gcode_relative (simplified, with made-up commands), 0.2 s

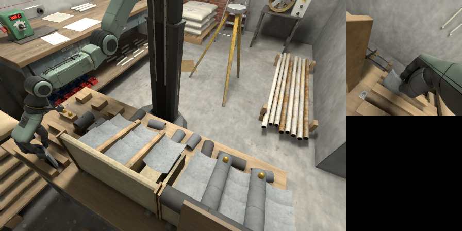R 844 57 123, 0 0 -100, 99 11 0, 4, tips 19 42 148, 30 64 151, 8 66 149, -13 49 73. Base. Camera 905 739 788, -59 -37 -72, -56 83 3

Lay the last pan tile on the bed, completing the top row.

G91 G1 X-1.1 Y4.5 Z36.0 A0.2 B-1.8 C0.0 S0.0
M100 (ring) 0.0 0.7 -1.5
